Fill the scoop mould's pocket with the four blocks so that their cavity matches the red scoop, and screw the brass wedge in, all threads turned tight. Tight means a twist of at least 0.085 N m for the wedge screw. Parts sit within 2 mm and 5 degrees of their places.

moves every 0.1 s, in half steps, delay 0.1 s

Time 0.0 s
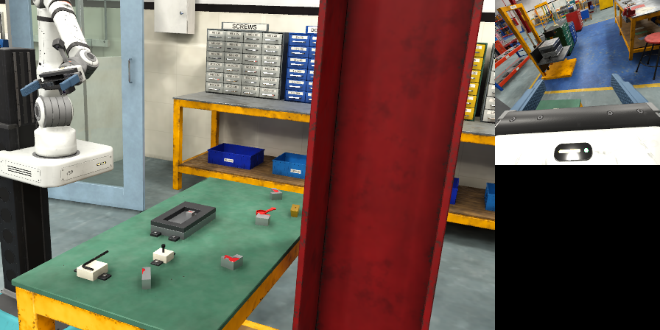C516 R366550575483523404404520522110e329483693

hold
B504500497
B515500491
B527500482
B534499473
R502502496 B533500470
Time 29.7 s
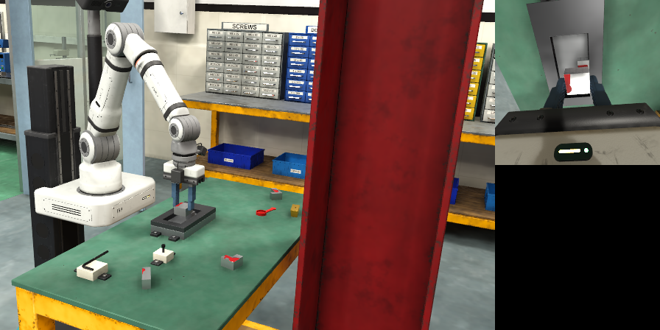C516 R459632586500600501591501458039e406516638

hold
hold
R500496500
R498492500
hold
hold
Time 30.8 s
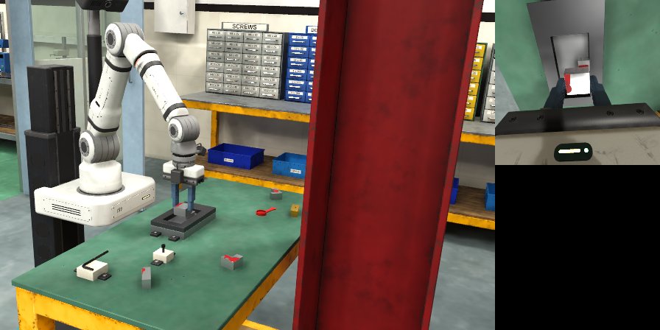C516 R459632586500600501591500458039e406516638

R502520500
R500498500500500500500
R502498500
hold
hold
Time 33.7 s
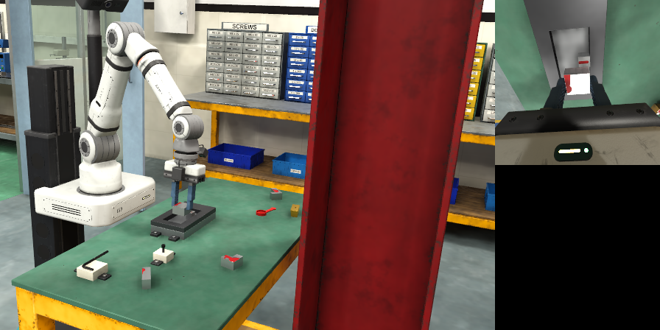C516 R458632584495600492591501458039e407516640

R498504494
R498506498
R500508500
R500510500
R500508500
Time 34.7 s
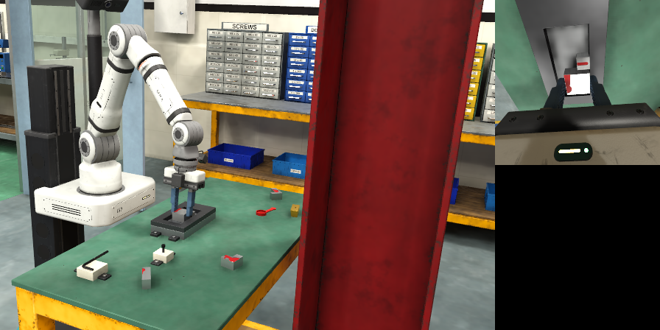C516 R458636584495600492591501458039e409517638

R504506500
R500506500
R500506500
R500504500
hold
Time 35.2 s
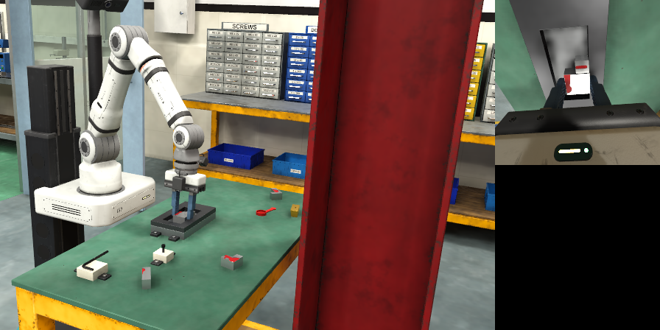C516 R459638584495600492591501458039e410518637

hold
R500502500500500500510
R500502500500500500509
hold
hold
hold
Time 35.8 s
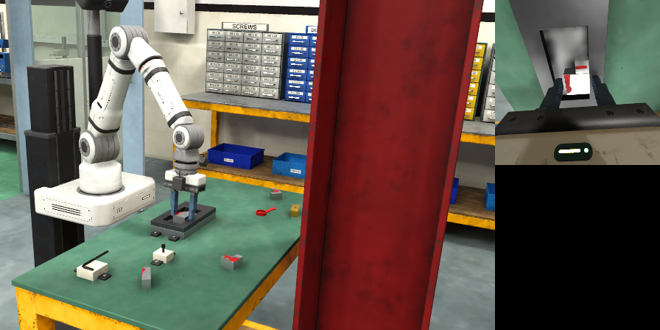C516 R459638584495600492591501458048e410518637

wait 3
R500484500
R500464494498502498500
R500442474492508488500
R498436446484518478500
R496450406476530462500
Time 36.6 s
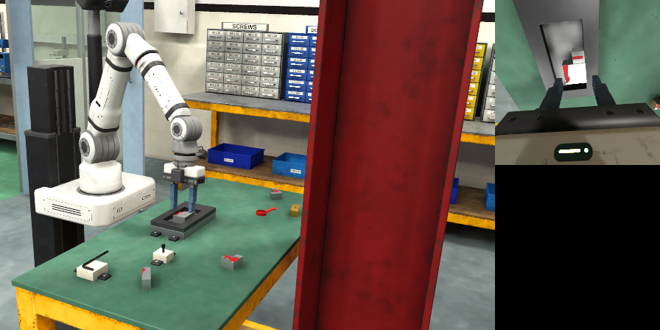C516 R459631580500599488589495455048e407516639

R497474378472540452534
R493492362476544456500
R489496358484546466500
R487498358492544478500
R485500360500544484500
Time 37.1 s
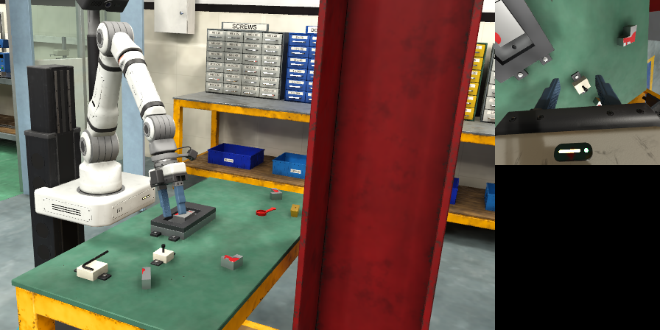C516 R457625549523591466562459432063e400516634

R483502362508544490500
R483504368516542494500
R482504382528538504500
R482504398540534512500
R484510412544530518500
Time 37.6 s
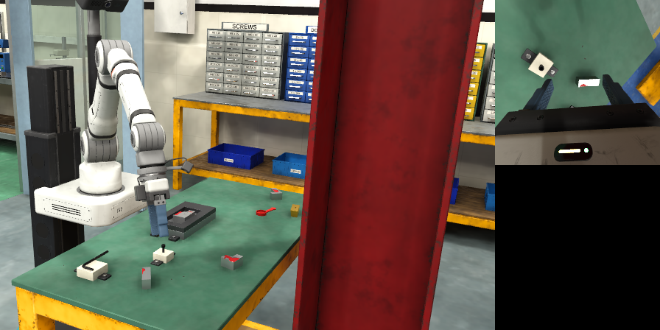C516 R452626517515595473532469411082e405528612

R484526426542524520500
R488538446536518518500
R492544470522510510500
R498536488508504504500
R500518498
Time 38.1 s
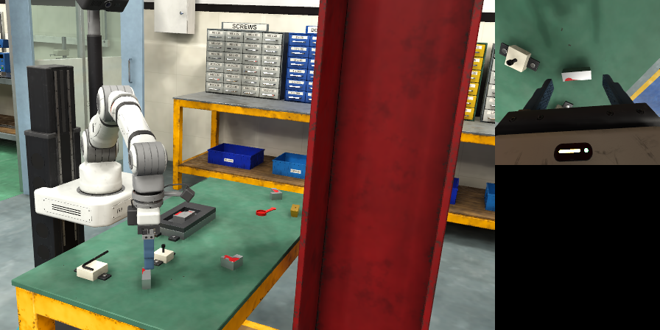C516 R449634503500600501518501402082e412557588

hold
R500500500500500500500
hold
hold
hold
R498510502500500500496
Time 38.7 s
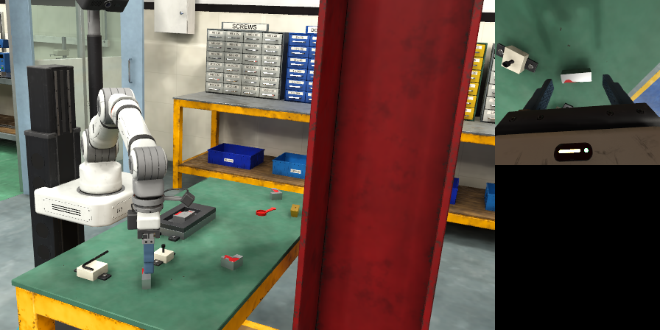C516 R449635503500600501518501402082e412559587

R496524504500500500491
R496534504
R496534502500502500497
R498526500
R498520500
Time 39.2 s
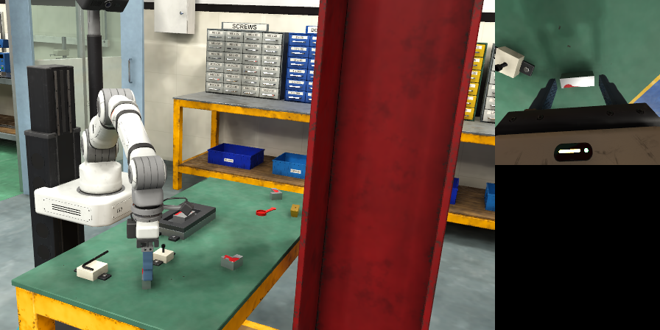C516 R448642504500600501517501402070e412560587

R500512500
R500508500
hold
hold
R500500500500500500460
R500500500500500500460
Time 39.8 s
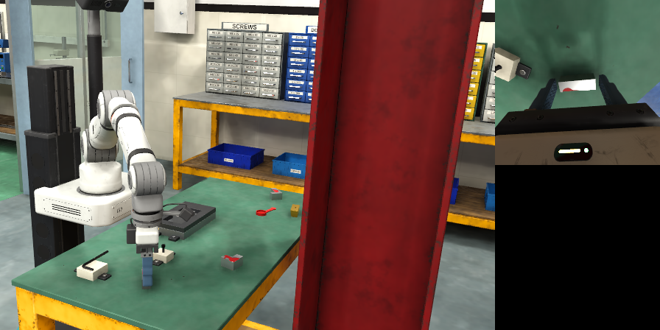C516 R448644504500600501517501401070e412561586

R500500500500500500460
R500498502500500500460
R500498500500500500460
R500498500500500500490
R500498500500500500490
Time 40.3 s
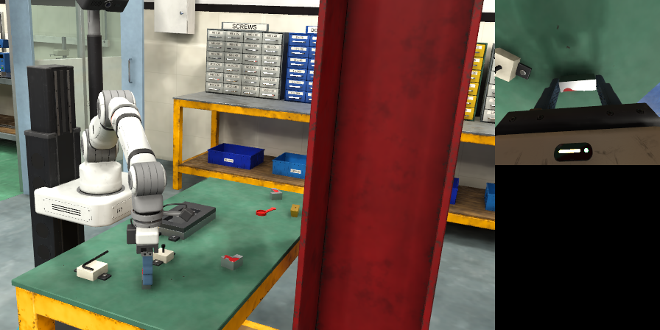C516 R448644504500600501517501401059e412561586

R500498500500500500490
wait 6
R498496502
hold
hold
hold
R500484500
R500462502498498498500
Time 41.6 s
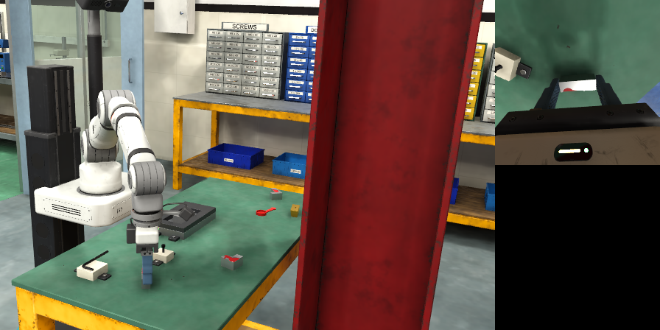C516 R448644504500600501517501401059e412560586

R500432508494492496500
R502414518488484494500
R504422536474466492500
R506444554462450488500
R506468570456438490500
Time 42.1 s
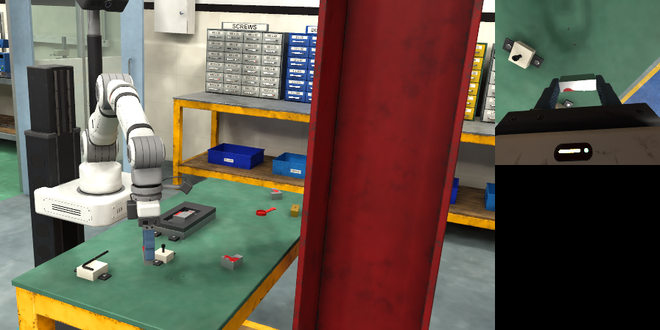C516 R448629507504600492529491405059e409547595

R506484578454434494500
R508496586458430504500
R508498594464426512500
R506498598474422520500
R504500600482422526500
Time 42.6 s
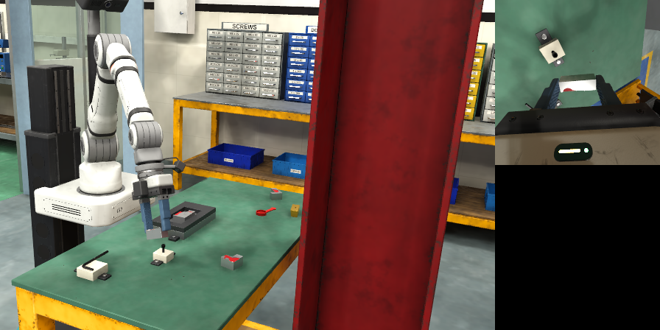C516 R451625527519591463575462445059e402523620

R504500602486422528500
R504500604486420528500
R504500602488420528500
R504500602490420530500
R504500600496422532500
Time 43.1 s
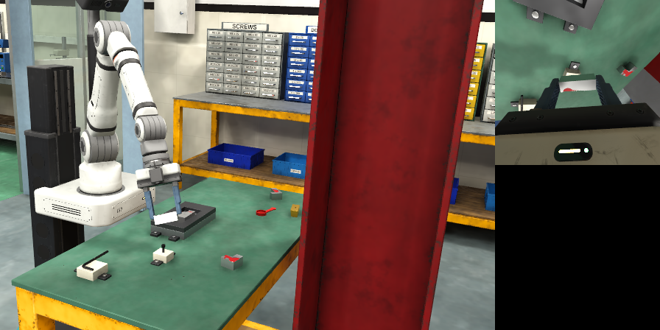C516 R452625552523591465597480511059e398515635

R500500600504422534500
R498500598512424536500
R498502594518426538500
R498506588524430536500
R498512580526434530500
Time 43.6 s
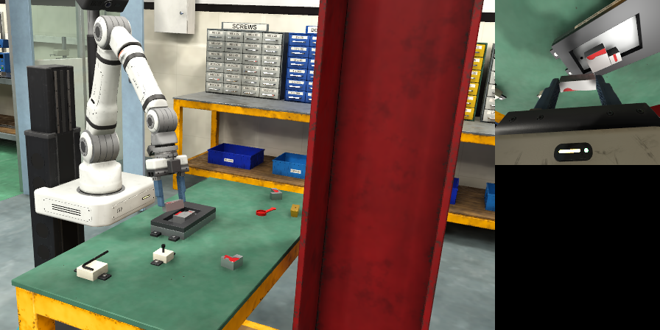C516 R452626577513598482571503570059e396512644

R498520556522452520500
R498524532514474512500
R500518512506490506500
R500508504
R500500500
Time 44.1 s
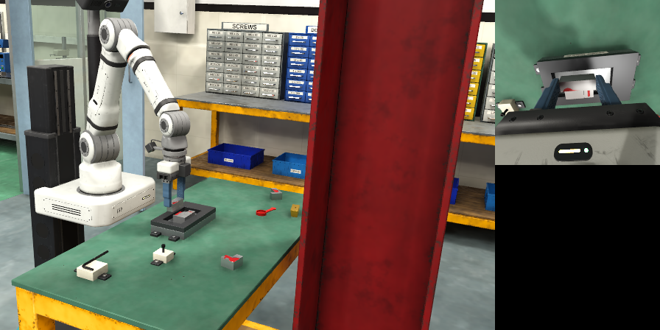C516 R452630590500600500542500591059e401513643

hold
hold
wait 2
R498502500
R498508500
R498510500498502500500
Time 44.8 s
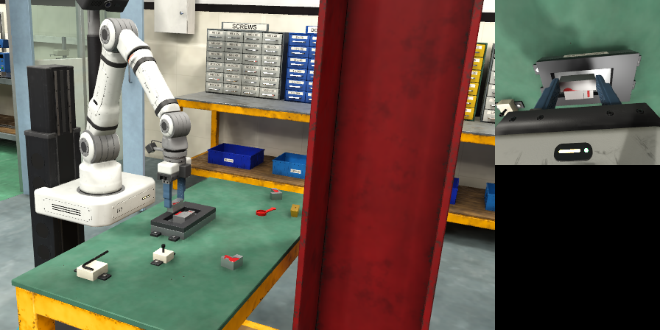C516 R452631590500600499542501591059e401513642

R498508500
R500506500
R504508498
R506510498
R502510500
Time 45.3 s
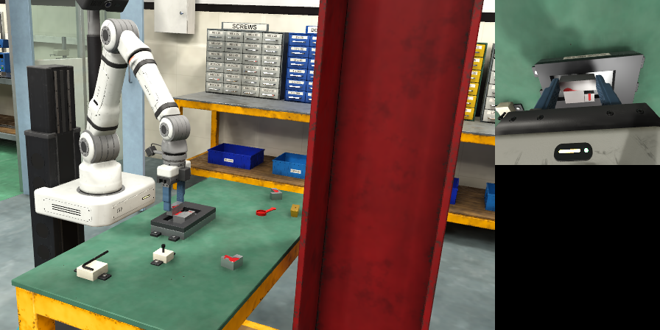C516 R452633589500600499542501591059e402514641

R500510500
R498510500
R498510500
R498508502
R498508502
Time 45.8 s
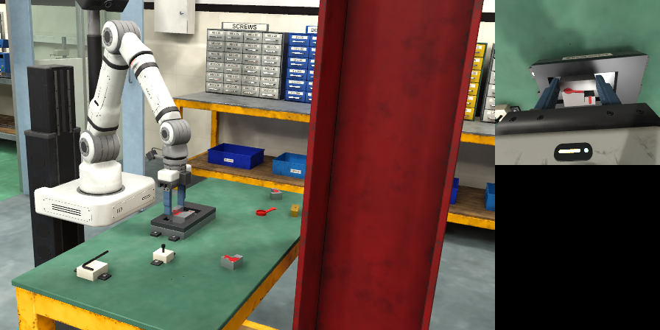C516 R452636589500600499542501591059e404515640

R500508500
R500506500
R500502500
hold
hold
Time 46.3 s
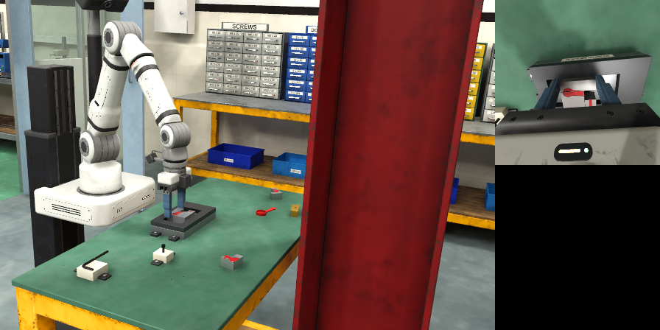C516 R452638589500600499542501591059e404515639

hold
hold
hold
R500500500
hold
hold
R500502500502500500510
R500502500502500500509
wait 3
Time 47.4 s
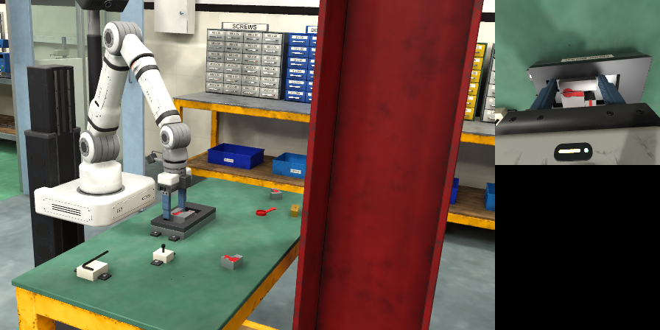C516 R452639589500600499542501591068e405515639

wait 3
R500484498
R502466496498500498500
R516444480490500490500
R532436458482502482500
R558450428470506470500
